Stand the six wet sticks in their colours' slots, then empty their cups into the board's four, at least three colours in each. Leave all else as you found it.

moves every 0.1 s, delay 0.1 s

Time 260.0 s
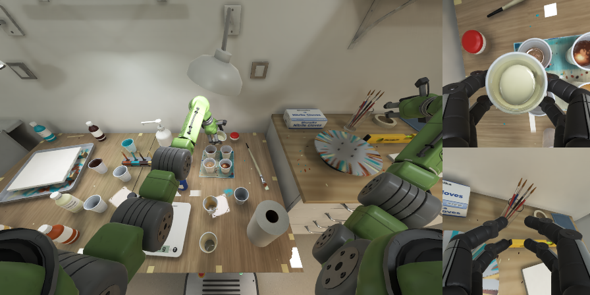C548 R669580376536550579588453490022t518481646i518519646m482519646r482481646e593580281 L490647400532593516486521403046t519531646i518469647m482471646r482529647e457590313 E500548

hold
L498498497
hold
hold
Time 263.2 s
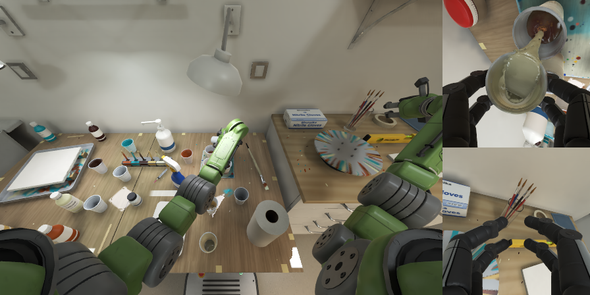C548 R669580376536550579588453490022t518481646i518519646m482519646r482481646e593580281 L492651398468579552464541416046t519531646i518469647m482471646r482529647e475607297 E500548

L496496500496500492500
L495493501493500487500
L494493501491500483500
L494492502490500481500
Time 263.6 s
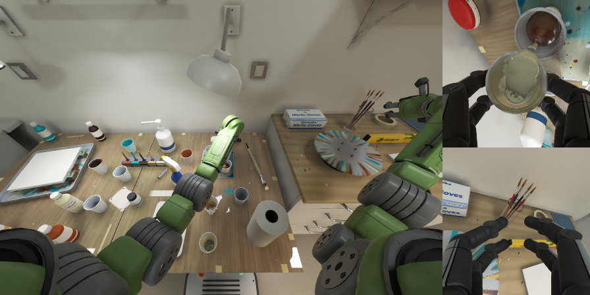C548 R669580376536550579588453490022t518481646i518519646m482519646r482481646e593580281 L491649399483588545471539413046t519531646i518469647m482471646r482529647e471603300 E500548

L494494501489500481500
L495493502489500481500
L495495501489500482500
L496496500491500484500
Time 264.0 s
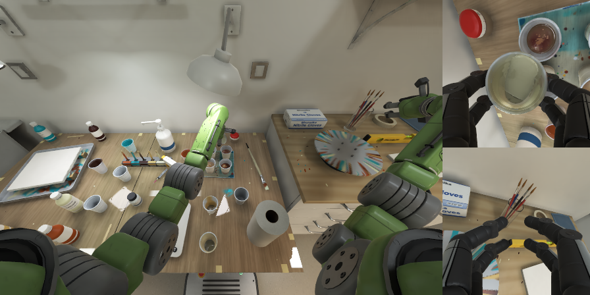C548 R669580376536550579588453490022t518481646i518519646m482519646r482481646e593580281 L490648400506595532480532408046t519531646i518469647m482471646r482529647e463596307 E500548

L497496499493500487500
L498497499496500493500
hold
hold
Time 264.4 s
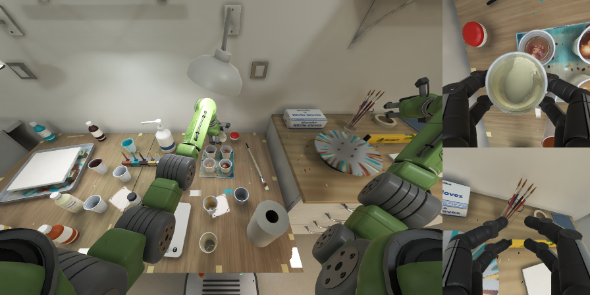C548 R670580376536550579588453490022t518481646i518519646m482519646r482481646e593580281 L490647400520595523484527405046t519531646i518469647m482471646r482529647e460593309 E500548

hold
L499499498500500499500
hold
hold
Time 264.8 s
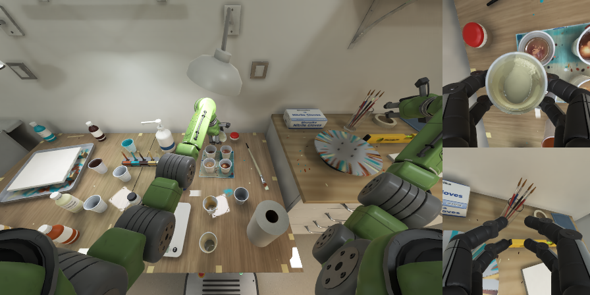C548 R669580376536550579588453490022t518481646i518519646m482519646r482481646e593580281 L490647400521595523484527405046t519531646i518469647m482471646r482529647e460593309 E500548

hold
hold
hold
hold
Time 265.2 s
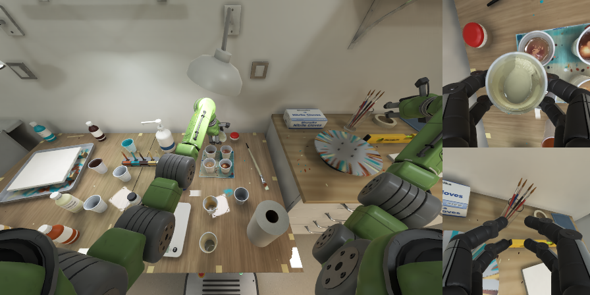C548 R669580376536550579588453490022t518481646i518519646m482519646r482481646e593580281 L490647400521595523484527405046t519531646i518469647m482471646r482529647e460593309 E500548

hold
hold
hold
hold
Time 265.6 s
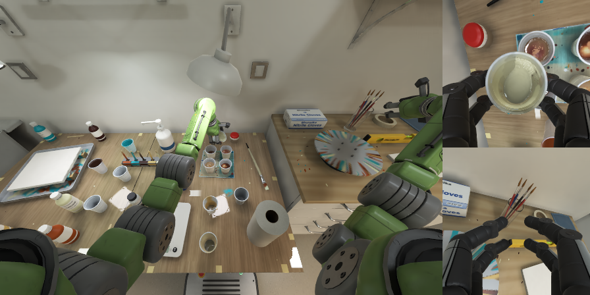C548 R669580376536550579588453490022t518481646i518519646m482519646r482481646e593580281 L490647400521595523484527405046t519531646i518469647m482471646r482529647e460593309 E500548

hold
L487499498500501500500
L474498498
L463498499500500500500
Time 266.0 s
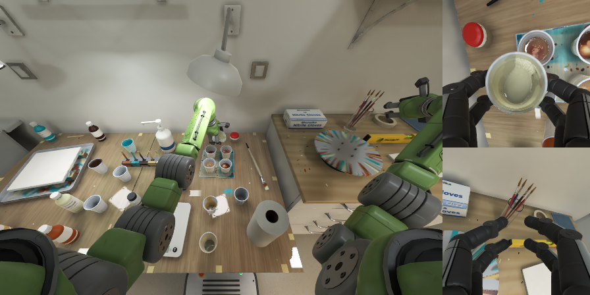C548 R669580376536550579588453490022t518481646i518519646m482519646r482481646e593580281 L484647399521595523484526405046t519531646i518469647m482471646r482529647e457594309 E500548

L458498500501500502500
L461501499503500506500
Re501498502 L469503498506500511500e496517492
L482504498508500513500
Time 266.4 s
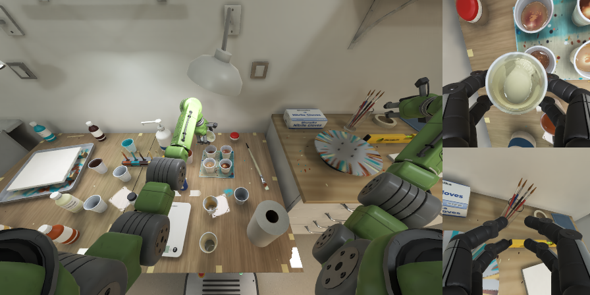C548 R670580376536550579588453490022t518481646i518519646m482519646r482481646e594580281 L470647400515595526482528406046t519531646i518469647m482471646r482529647e453599306 E500548

L493503497508500514500
L499502498508500514500
L501504497508499514500
L502504497508499514500
